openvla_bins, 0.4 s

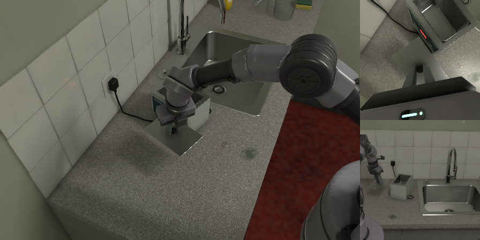R -24 30 1055, -9 48 87, 91 -32 27, 20. Camera 939, -1 -67 -74

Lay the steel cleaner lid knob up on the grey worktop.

127 180 168 128 128 128 0
